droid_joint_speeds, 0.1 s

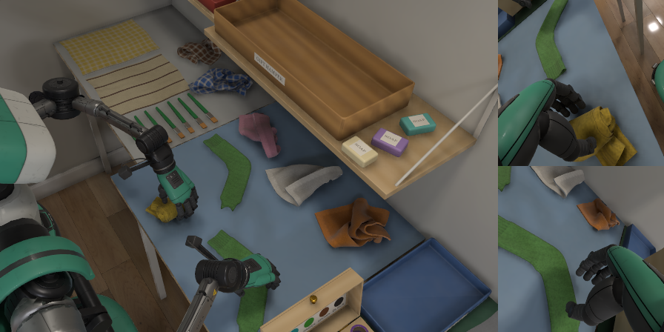R joints 68 96 -61 130 67 -52 37, 463 -326 83, 0 0 -100, 99 11 0, 42, tips 15 18 124, 21 75 125, 4 76 125, -13 76 122, -27 78 109. L joints 85 36 -79 112 78 -71 -4, 434 3 39, -5 22 -97, -21 95 22, 47, tips 15 -16 124, 21 -78 125, 4 -78 125, -12 -79 121, -28 -80 109. Torso joints 171. Base. Camera 145 -751 1092, 39 54 -75, 82 -58 1

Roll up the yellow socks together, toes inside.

[0.00, -0.01, 0.00, -0.01, 0.01, -0.01, -0.01, 0.56, 0.000, 0.000, 0.000, 0.000, 0.000, 0.000, 0.000, 0.000, 0.000, 0.000, 0.000, 0.000, 0.000, 0.000, 0.000, 0.15, -0.40, -0.15, -0.37, 0.05, -0.45, 0.07, 0.45, 0.000, 0.009, 0.000, 0.000, 0.000, 0.000, 0.000, 0.000, 0.000, 0.000, 0.000, 0.000, 0.000, -0.010, 0.000, -0.002, 0.000, 0.000, 0.00]
